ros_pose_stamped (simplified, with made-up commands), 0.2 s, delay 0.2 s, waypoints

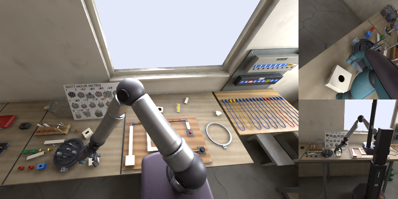R 188 505 904, 0 0 -100, -25 97 0, 76, tips 14 1 124, 24 92 125, 7 92 125, -10 41 66, -21 39 60. Base. Head -4 51. Camera 18 151 1672, 63 -5 -77, -7 -100 0
pose: {position: {x: 0.1879, y: 0.5049, z: 0.9035}, orientation: {x: 0.128, y: -0.992, z: 0.000, w: 0.001}}
gripper: {position: 0.0759}
thumb: {thumb_x: 0.0145, thumb_y: 0.0011, thumb_z: 0.1241}
index: {index_x: 0.0235, index_y: 0.0922, index_z: 0.1251}
middle: {middle_x: 0.0068, middle_y: 0.0917, middle_z: 0.1250}
ring: {ring_x: -0.0096, ring_y: 0.0407, ring_z: 0.0661}
little: {little_x: -0.0211, little_y: 0.0388, little_z: 0.0597}
base: {forward: 0.0000, left: 0.0000, turn_left: 0.000}
head: {pan: -0.070, tilt: 0.884}

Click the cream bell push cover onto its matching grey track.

pose: {position: {x: 0.1884, y: 0.5039, z: 0.9021}, orientation: {x: 0.128, y: -0.992, z: 0.003, w: 0.002}}
gripper: {position: 0.0696}
thumb: {thumb_x: 0.0155, thumb_y: 0.0071, thumb_z: 0.1241}
index: {index_x: 0.0235, index_y: 0.0862, index_z: 0.1251}
middle: {middle_x: 0.0058, middle_y: 0.0867, middle_z: 0.1250}
ring: {ring_x: -0.0096, ring_y: 0.0408, ring_z: 0.0662}
little: {little_x: -0.0209, little_y: 0.0388, little_z: 0.0597}
base: {forward: -0.0001, left: 0.0000, turn_left: 0.000}
